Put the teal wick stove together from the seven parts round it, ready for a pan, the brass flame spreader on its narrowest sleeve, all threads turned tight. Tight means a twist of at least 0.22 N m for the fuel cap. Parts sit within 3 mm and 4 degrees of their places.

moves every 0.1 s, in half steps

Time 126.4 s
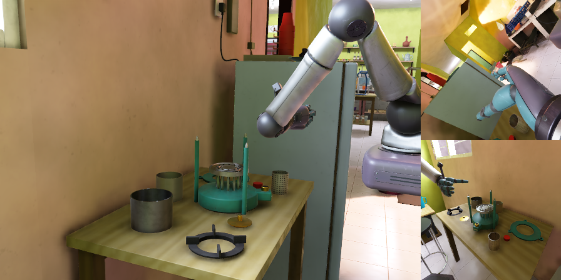C510 R566533569496496600600496504096t515488623i521606624m504606625r487607622l472604602e577473473

R503500501
R502494504498502505500
R500486509496504515500
R495478518494508529500
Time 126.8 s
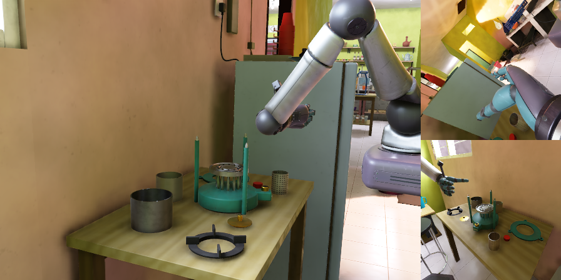C510 R566532569497497600600501503096t515488623i521606624m504606625r487607622l472604602e577472474

R490476531491512542500
R485478543490518553500
R481480553492524562500
R478484557491530566500
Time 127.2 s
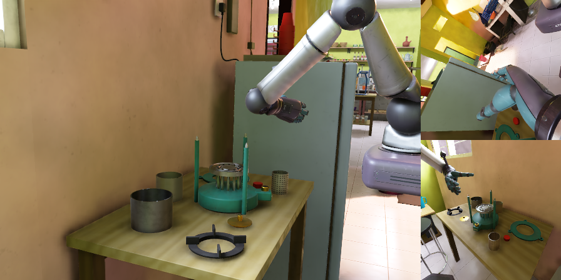C510 R563529576509503600595531491096t515488623i521606624m504606625r487607622l472604602e580465481

R478486557493536565500
R480488556495538564500
R480490556497542563500
R479492554499544563500
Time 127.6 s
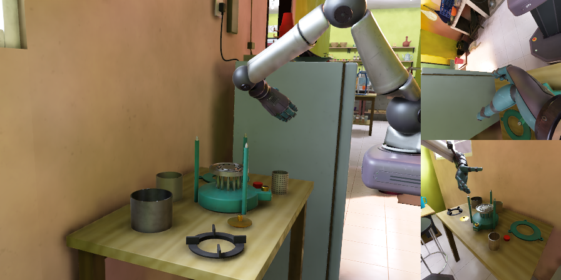C510 R560527586528513595572563470096t515488623i521606624m504606625r487607622l472604602e579463492

R479492554498546561500
R480494551499548558500e481508562
R483494552500552555500e479512563
R482494551502554555500
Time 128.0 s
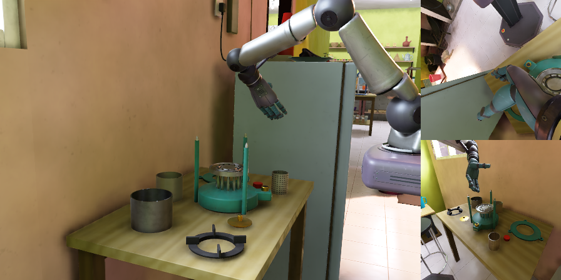C510 R557527594548526583535581454096t515488623i521606624m504606625r487607622l472604602e576464502

R483494552501556553500
R485494552502556550500
R485494552501558548500
R486496549501558548500
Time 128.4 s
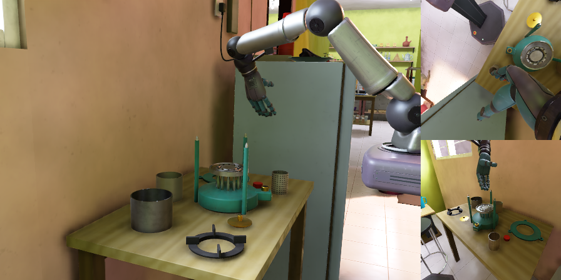C510 R554527602564543564494586449096t515488623i521606624m504606625r487607622l472604602e574466515

R486496549500560547500
R488496550502562546500
R490496549501562544500
R490498549500562542500
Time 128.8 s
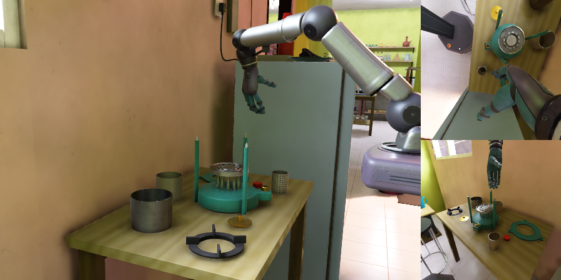C510 R552527609569560540455579460096t515488623i521606624m504606625r487607622l472604602e574468527

R489498547497564541500e509518566
R491498546497564541500e512516563
R492498548497564541500
R494500547496564539500
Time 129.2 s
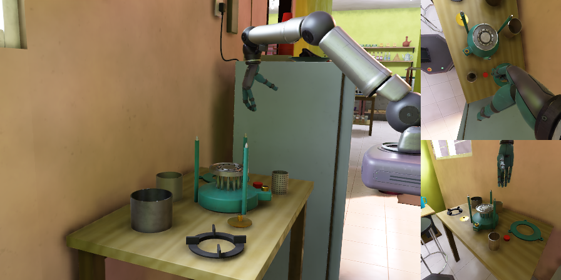C510 R549528616563577514426564481096t515488623i521606624m504606625r487607622l472604602e576470538

R495500545495566540500
R495500545495566540500
R496500544495566540500
R496502544492564539500
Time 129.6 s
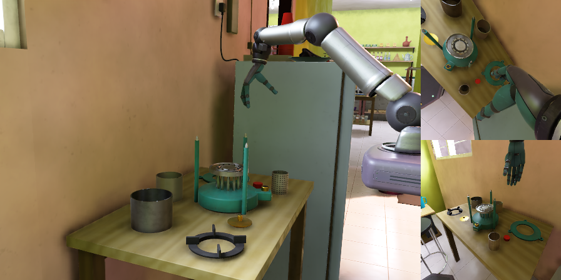C510 R547528623544589490412545512096t515488623i521606624m504606625r487607622l472604602e581470546

R496504542492564539500
R496504542490564540500e518494516
R496504539490564540500e518490509
R498506538490564540500e518488505
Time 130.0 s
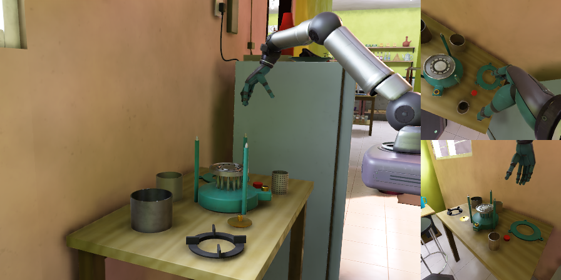C510 R545530629515595473414526543096t515488623i521606624m504606625r487607622l472604602e585469549

R500508538489564543500e521486501
R500510538489564543500
R502512537487562544500
R498514534487562544500
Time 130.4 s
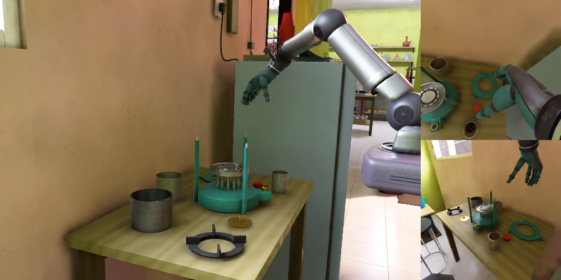C510 R543531635480592467430511571096t515488623i521606624m504606625r487607622l472604602e589467549

R499516531488560545500
R499518527487556544500
R502520523488550541500
R501518515491540533500
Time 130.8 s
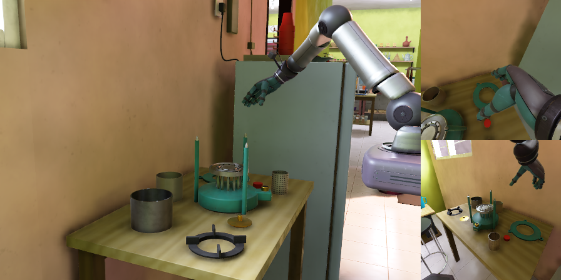C510 R542534640448581472455502589096t515488623i521606624m504606625r487607622l472604602e592464549

R502516510494530525500
R504512503497520517500
R503508501498512510500
hold
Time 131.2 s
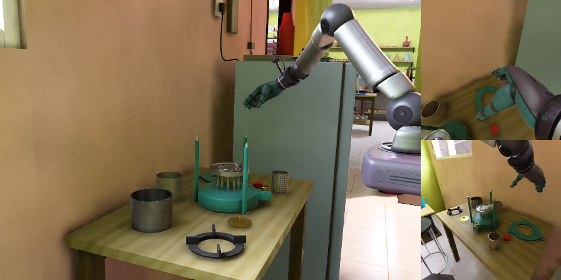C510 R541536642438575477466500594096t515488623i521606624m504606625r487607622l472604602e593463549

R501500497499502503500
hold
hold
R502498499
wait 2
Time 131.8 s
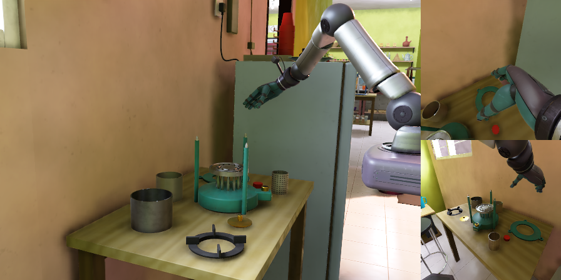C510 R541536642437574477466500594096t515488623i521606624m504606625r487607622l472604602e594463549

hold
R503498496
R503496496
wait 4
R502500499
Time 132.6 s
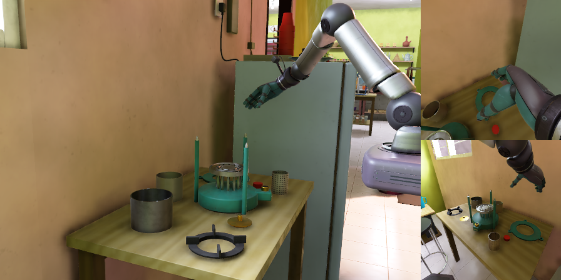C510 R541536641437574477466500594096t515488623i521606624m504606625r487607622l472604602e594463548

Re490498502
hold
Re490488507
Re494482510
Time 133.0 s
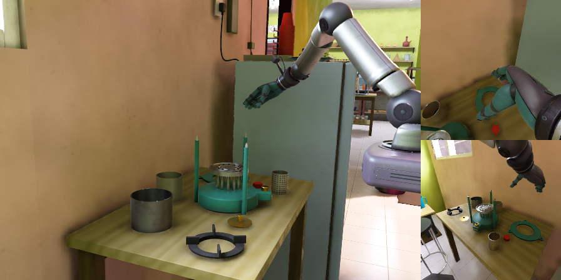C510 R541536641437574477466500594096t515488623i521606624m504606625r487607622l472604602e593462549

Re495476513
R504502498e493474514
Re492474517
Re491470518
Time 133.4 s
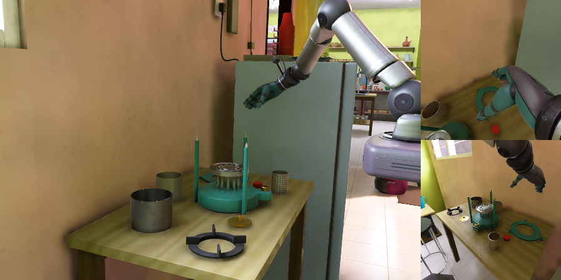C510 R542536642437574477466500594096t515488623i521606624m504606625r487607622l472604602e592458551

Re492470520
Re492470520
Re492470520
Re490470520
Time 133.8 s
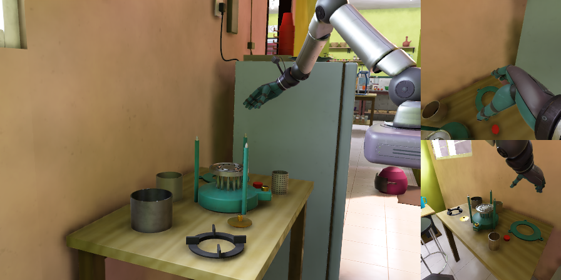C510 R541536641437574477466500594096t515488623i521606624m504606625r487607622l472604602e590453554

Re490470520
Re490472520
Re490474520
Re490474520
